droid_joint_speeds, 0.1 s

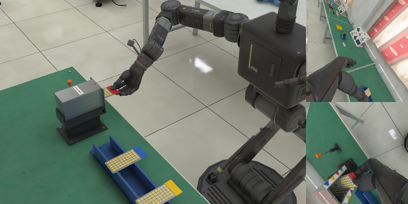R joints 84 72 -87 118 -136 54 40, 564 -319 132, 96 24 -13, -6 -26 -96, 0, tips 16 42 124, 22 53 126, 5 50 125, -13 46 121, -28 49 109. L joints 30 106 29 144 -96 92 -17, 353 326 413, 87 -31 -39, -21 -94 28, 96, tips 15 12 123, 21 -106 124, 4 -106 125, -13 -107 122, -28 -104 102. Torso joints 234. Base. Camera 1014 759 963, -40 -68 -61, -86 51 0

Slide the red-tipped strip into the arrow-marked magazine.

[0.03, -0.28, 0.06, -0.40, 0.13, -0.03, -0.18, 1.00, 0.000, 0.000, 0.000, 0.000, 0.000, 0.000, 0.000, 0.000, 0.000, 0.000, 0.000, 0.000, 0.000, 0.000, 0.000, 0.00, 0.00, 0.00, 0.00, 0.00, 0.00, 0.00, 0.00, 0.000, 0.000, 0.000, 0.000, 0.000, 0.000, 0.000, 0.000, 0.000, 0.000, 0.000, 0.000, 0.000, 0.000, 0.000, 0.000, 0.000, 0.000, 0.00]
